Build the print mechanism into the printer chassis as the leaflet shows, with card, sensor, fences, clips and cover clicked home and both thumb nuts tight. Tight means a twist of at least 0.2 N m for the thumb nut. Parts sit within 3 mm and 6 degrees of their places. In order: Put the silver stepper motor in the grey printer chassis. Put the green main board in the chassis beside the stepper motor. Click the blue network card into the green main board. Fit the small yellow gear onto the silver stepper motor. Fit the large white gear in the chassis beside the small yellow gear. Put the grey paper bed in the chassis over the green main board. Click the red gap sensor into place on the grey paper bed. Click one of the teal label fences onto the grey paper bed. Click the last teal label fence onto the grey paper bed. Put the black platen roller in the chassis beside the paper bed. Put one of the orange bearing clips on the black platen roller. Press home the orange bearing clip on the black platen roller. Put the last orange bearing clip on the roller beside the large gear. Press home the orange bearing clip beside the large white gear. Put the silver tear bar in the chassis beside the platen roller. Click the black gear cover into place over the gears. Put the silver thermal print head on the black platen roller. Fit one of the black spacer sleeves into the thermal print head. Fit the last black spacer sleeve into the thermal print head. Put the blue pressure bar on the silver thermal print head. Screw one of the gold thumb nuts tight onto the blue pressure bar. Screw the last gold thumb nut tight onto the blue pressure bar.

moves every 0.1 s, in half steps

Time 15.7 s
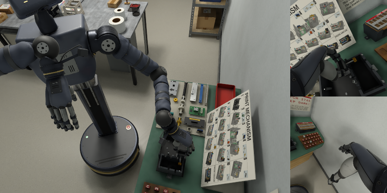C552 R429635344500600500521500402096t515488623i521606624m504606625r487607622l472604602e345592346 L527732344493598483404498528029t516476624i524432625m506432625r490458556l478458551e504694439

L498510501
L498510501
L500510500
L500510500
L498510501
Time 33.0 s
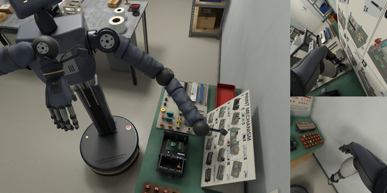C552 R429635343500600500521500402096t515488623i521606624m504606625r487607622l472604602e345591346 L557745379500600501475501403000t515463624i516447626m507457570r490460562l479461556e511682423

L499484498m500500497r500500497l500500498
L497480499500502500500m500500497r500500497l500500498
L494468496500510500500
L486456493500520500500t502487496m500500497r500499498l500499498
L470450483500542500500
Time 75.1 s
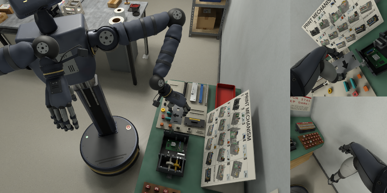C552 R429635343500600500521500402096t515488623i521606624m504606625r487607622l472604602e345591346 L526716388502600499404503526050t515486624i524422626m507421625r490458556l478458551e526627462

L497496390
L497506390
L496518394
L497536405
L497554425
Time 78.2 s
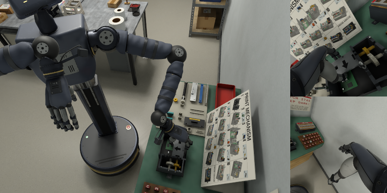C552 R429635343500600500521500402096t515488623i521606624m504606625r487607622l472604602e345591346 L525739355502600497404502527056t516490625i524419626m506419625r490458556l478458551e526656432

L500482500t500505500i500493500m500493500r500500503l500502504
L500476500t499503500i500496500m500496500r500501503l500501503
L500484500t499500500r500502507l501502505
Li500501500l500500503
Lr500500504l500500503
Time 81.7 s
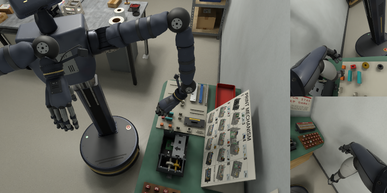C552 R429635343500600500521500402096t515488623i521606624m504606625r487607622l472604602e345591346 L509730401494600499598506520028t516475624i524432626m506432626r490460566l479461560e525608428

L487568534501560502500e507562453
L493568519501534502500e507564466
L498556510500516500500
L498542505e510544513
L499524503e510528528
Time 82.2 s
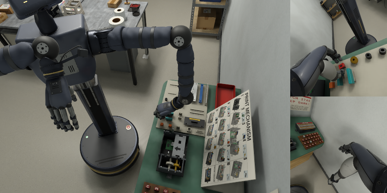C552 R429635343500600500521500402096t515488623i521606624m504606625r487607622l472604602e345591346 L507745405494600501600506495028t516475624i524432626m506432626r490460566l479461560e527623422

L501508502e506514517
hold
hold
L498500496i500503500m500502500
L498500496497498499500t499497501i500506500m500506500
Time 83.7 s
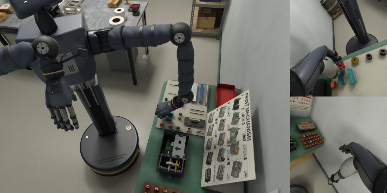C552 R429635343500600500521500402096t515488623i521606624m504606625r487607622l472604602e345591346 L508743405494600500600506496010t515467624i524443625m507442625r490460563l479461558e527622425

L502454490500482500500r500500497
L507444481500464500500i496516493l500500498
L513444470500442500500i498517493r500500497l500500498
L515450460500424500500
L517458455501416502500r500499497l500499498
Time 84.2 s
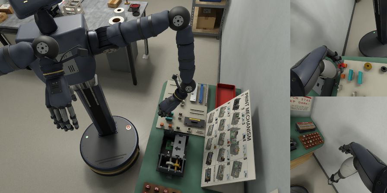C552 R429635343500600500521500402096t515488623i521606624m504606625r487607622l472604602e345591346 L511728397495600497589506544010t515467624i524443626m506442625r490460559l479460554e526611435

L517464455501414502500e491466539
L517468455500414500500
L518472457499418498500m499515492r499499498l500499498
L514480463499432498500
L512486473500448500500
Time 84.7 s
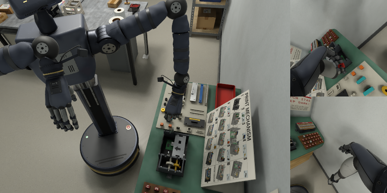C552 R429635343500600500521500402096t515488623i521606624m504606625r487607622l472604602e345591346 L515720386498600495537506593010t515467624i525443626m506442625r490458556l478459551e524605448

L511488475498454501500r500498499
L509490476497458499500
L505494482499466498500
L504494485500474500500
L504494485500476500500
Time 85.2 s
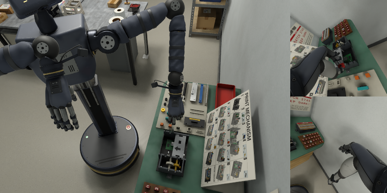C552 R429635344500600500521500402096t515488623i521606624m504606625r487607622l472604602e345591346 L518718381499600494504506600010t515467624i525443626m506442625r490457556l478459551e524614462

L504494485500476500500
L503494483499476498500
L506494484499476498500e501522506
L510494478500462500500e505522496
L513494466500438500500e511538480
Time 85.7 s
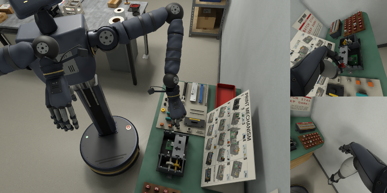C552 R429635343500600500521500402096t515488623i521606624m504606625r487607622l472604602e345592346 L520717376501600495474505596010t515467624i525443626m506442625r490457556l478459551e524623467

L516494453499420498500
L517500451499414498500
L520510452500414500500
L518522452500414500500
L514536459500424500500
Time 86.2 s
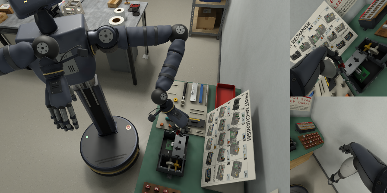C552 R429635343500600500521500402096t515488623i521606624m504606625r487607622l472604602e345591346 L525720363505600496413506549010t515467624i525443626m506442625r490457556l478459551e529639449

L511550466502440499500
L506556480502462499500
L503546492499482498500
L502528499499494498500
L499512503
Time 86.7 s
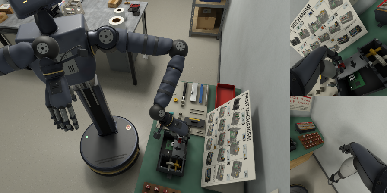C552 R429635343500600500521500402096t515488623i521606624m504606625r487607622l472604602e345591346 L526731360506600498404507526010t515467624i525443626m506442625r490457556l478459551e528650435

hold
hold
L499500498
L502500499501498502500
L502502499503496501500
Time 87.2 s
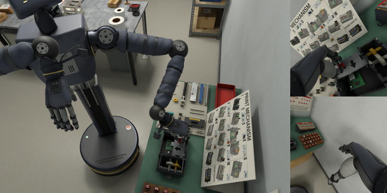C552 R429635343500600500521500402096t515488623i521606624m504606625r487607622l472604602e345591346 L526731360506600498404506526010t515467624i525443626m506442625r490457556l478459551e527651435

L502504499502496499500
L500508500500498500500
L501510502t504470487i496517492
L500510500
L500510500
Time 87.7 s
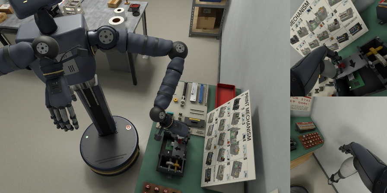C552 R429635343500600500521500402096t515488623i521606624m504606625r487607622l472604602e345591346 L527734360506600499403506524010t514468624i525444625m506442625r490457556l478459551e527652434

L500512500
L498514501
hold
Lt507469487i495515494
hold
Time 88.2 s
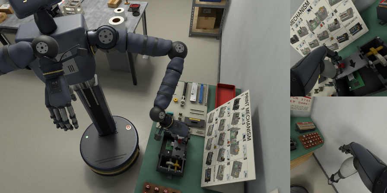C552 R428635344500600500521500402096t515488623i521606624m504606625r487607622l472604602e345591346 L527734360506600498403506524009t514468624i525444625m506442625r490457556l478459551e527652434

L502502499500500500500
L499502498
hold
hold
L500498500
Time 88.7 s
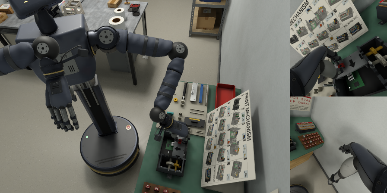C552 R429635343500600500521500402096t515488623i521606624m504606625r487607622l472604602e345591346 L527734360506600498403506524010t516468624i523443626m506443625r490457556l478459551e527652434

hold
hold
hold
L499498498501500502500
hold
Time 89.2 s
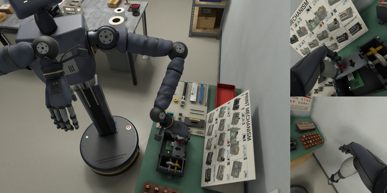C552 R429635343500600500521500402096t515488623i521606624m504606625r487607622l472604602e345591346 L527734359505600499403505524010t516468624i523443626m506443625r490457556l478459551e527652434

L499496498503500501500t504469487i497517492m499514493
hold
L497504499
L498510501
L498510501
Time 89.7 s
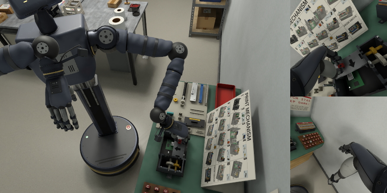C552 R429635343500600500521500402096t515488623i521606624m504606625r487607622l472604602e345591346 L527735360505600500403505524010t515468624i524443625m506443625r490457556l478459551e527653433

hold
hold
hold
L499510498t505463482i496520491m499517491
L500520500t505461480i495521490m499518490
L498528501
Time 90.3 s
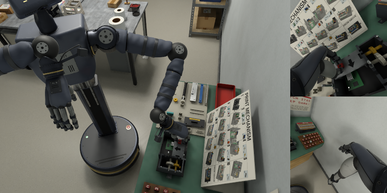C552 R428635344500600500521500402096t515488623i521606624m504606625r487607622l472604602e345591346 L527736359505600499403505524009t514467624i521443625m506443625r490457556l478459551e527653433

L499534503
L500536500i495519491
L500534500
L500524500
L503510503503500501500i492512494
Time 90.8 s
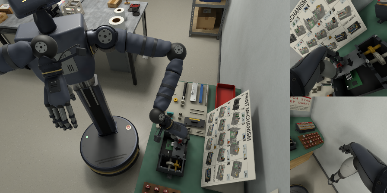C552 R428635344500600500521500402096t515488623i521606624m504606625r487607622l472604602e345591346 L526736359505600499403505524004t513464623i528450623m504440625r490457556l478459551e527654433

L505500502
L506494504
L505492506t510466483i496515493m501523488
hold
L505498506
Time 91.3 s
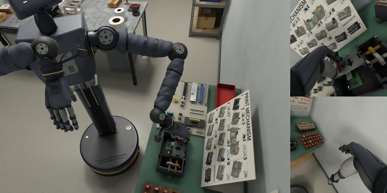C552 R428635343500600500521500402096t515488623i521606624m504606625r487607622l472604602e345591346 L526735359504600500403504525003t512462622i527450623m506438627r490457556l478459551e527653433

Lt507473488i494507497m499521489l500499500
L503500501t504482494i495504498m498515493
Lt501494498i498502499m498505498l501500500
L503502503t501500500i502501499m497499500l500501500
Lt502501500i503499500m500498500
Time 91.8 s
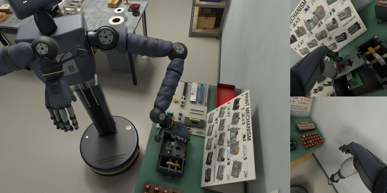C552 R428635343500600500521500402096t515488623i521606624m504606625r487607622l472604602e345591346 L526735359504600499403504524006t510464623i526449624m507437627r490457556l478458551e527653433

Lt502502500i502497500m500497500
L503496503t501503500i502496500m500496500
L503492501t502507501i500487501m500496499r500502504l501501504
L501484502t502507501i498486501m500499499r500501503l501501503
L497480503t502504501i495487502m499501499r500502506l501501506
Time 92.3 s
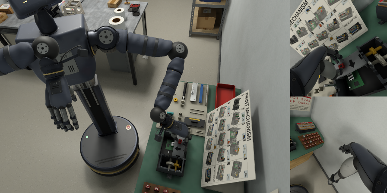C552 R429635343500600500521500402096t515488623i521606624m504606625r487607622l472604602e345591346 L527733359505600500403505524021t513471624i528438624m507433626r490458558l478460553e527652434

L489486505i497496501m499502499r500501503l500501503
L478494505499502498500t501500500i497501500
L476500506i499503500r500502503l500500502
L478504505r500501504
L486508504l501500502
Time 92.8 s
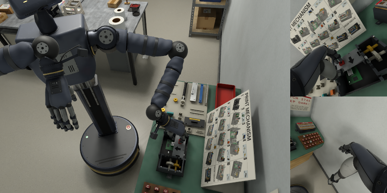C552 R429635343500600500521500402096t515488623i521606624m504606625r487607622l472604602e345591346 L523731361505600499403505525022t515472624i524434625m506434625r490460563l478461557e527652434

L496512502
L500518500r500500501l501500501
L500524500
L496530502l500500501
L496538502i500498501
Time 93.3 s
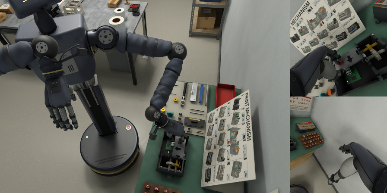C552 R428635344500600500521500402096t515488623i521606624m504606625r487607622l472604602e345591346 L522734361507600498403507525021t515472624i524436624m506436624r490460566l479461559e527654433

L496538502
L497536503m501497502
L497522503i500496502
L497506503m501496503
L499490503i500496502
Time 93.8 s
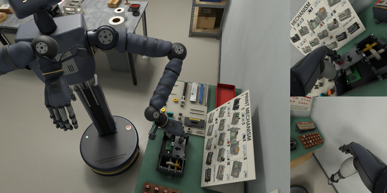C552 R428635344500600500521500402096t515488623i521606624m504606625r487607622l472604602e345592346 L522734361507600498403508525021t515472624i523436625m506435625r490460566l478461560e527654434

L501478502
L500480500i501500500
Li500502499m500501499
Lm500502499
hold
